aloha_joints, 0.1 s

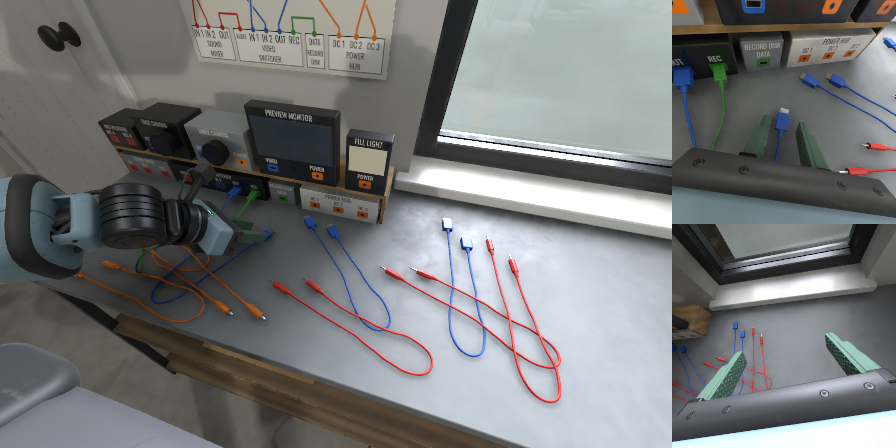R joints 128 80 -62 129 80 -79 42, 505 -343 264, 69 11 -71, 15 -99 -1, 110. L joints 102 77 -81 127 52 -42 37, 530 288 37, 64 -32 -70, -45 -89 0, 36. Torso joints 275. Base. Head 17 46. Camera 230 24 432, 67 21 -72, 29 -96 0
[1.781, 1.350, -1.416, 2.224, 0.904, -0.733, 0.645, 0.32, 2.229, 1.388, -1.091, 2.248, 1.401, -1.379, 0.728, 1.00, 0.275, 0.000, 0.000, 0.000, 0.299, 0.799]

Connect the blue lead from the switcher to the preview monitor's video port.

[1.800, 1.350, -1.440, 2.223, 0.900, -0.729, 0.651, 0.32, 2.228, 1.388, -1.091, 2.248, 1.400, -1.378, 0.728, 1.00, 0.276, 0.000, 0.000, 0.000, 0.299, 0.799]
